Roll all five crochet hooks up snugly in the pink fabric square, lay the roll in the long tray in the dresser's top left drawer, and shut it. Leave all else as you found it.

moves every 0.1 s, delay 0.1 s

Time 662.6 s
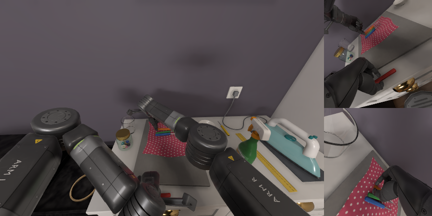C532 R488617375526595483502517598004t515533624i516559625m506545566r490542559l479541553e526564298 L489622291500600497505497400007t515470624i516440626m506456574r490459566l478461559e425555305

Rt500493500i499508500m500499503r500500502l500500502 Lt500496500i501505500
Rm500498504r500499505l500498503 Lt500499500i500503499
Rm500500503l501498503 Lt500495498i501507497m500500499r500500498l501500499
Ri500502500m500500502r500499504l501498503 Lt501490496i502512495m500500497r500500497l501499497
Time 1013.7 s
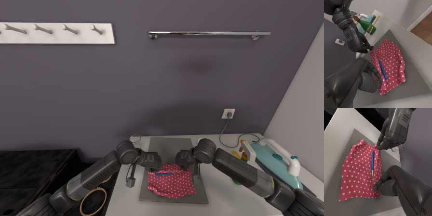C527 R526638340526595518412515545000t508549622i519539621m506546564r490543556l478542551e600602281 L486638337496596527401500485000t516459622i516445623m507455563r490457556l478458551e402614283

R500501496503498498500
R500500498 L500499498
hold
hold
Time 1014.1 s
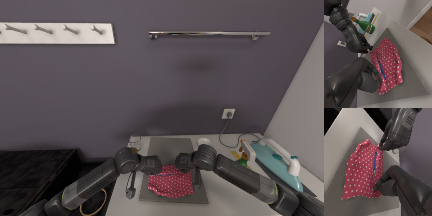C527 R526639338528593525411516542000t508549622i519539621m506546564r490543556l478542551e601603280 L486639336495594534401500484000t516459622i516445623m507455563r490457556l478458551e401615280

hold
hold
R500500496503498499500 L499501495503500501500
R500502493506497498500 L499502492506500501500
R500504491508496498500 L499503490508501501500
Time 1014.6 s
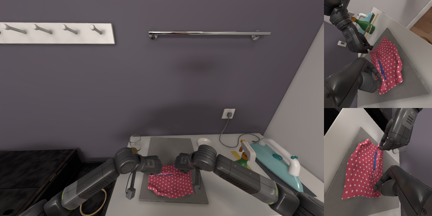C527 R526639338528592526410515541000t508549622i519539621m506546564r490543556l478542551e601603279 L486639335494593535401500484000t516459622i516445623m507455563r490457556l478458551e401616279

R500504491508496499500 L499504489508501501500
R501505491507496498500 L499505490508500502500
R500505492507497498500 L500506492507500502500
R500504494507497499500 L500506493506500501500
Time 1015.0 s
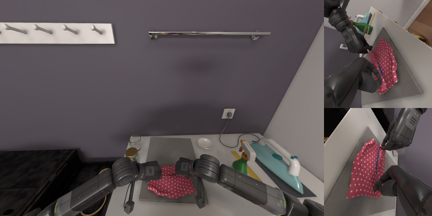C527 R526641335529588538408513538000t508549622i519539621m506546564r490543556l478542551e604605275 L486641332493588546401500485000t516459622i516445623m507455563r490457556l478458551e398618275

R500504495505497499500 L499504494505500500500
L499502496503500500500
hold
R500499499501500500500
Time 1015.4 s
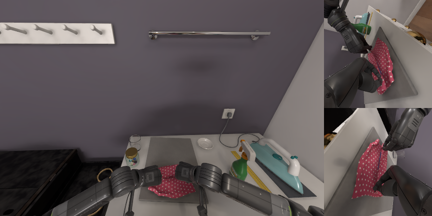C527 R526643333529584545407512535000t508549622i519539621m506546564r490543556l478542551e605606273 L485643330492585552401500485000t516459622i516445623m507455563r490457556l478458551e397620272

hold
hold
hold
hold
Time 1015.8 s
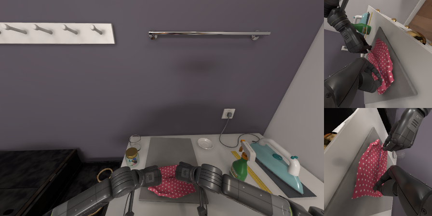C527 R526643333529584546407512535000t508549622i519539621m506546564r490543556l478542551e606607272 L485643330492585552401500485000t516459622i516445623m507455563r490457556l478458551e397620271

R500500501
hold
hold
hold
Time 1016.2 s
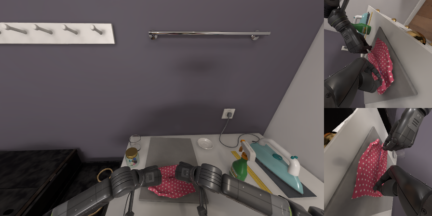C527 R526643333529584546407512536000t508549622i519539621m506546564r490543556l478542551e605607272 L485643330492585552401500485000t516459622i516445623m507455563r490457556l478458551e397620271

R500502499501499501500 L500502499502500501500
R500505499503499501500 L500505499
R501507499503499502500 L501507499502500500500
R501506500503498503500 L500507499502500500500
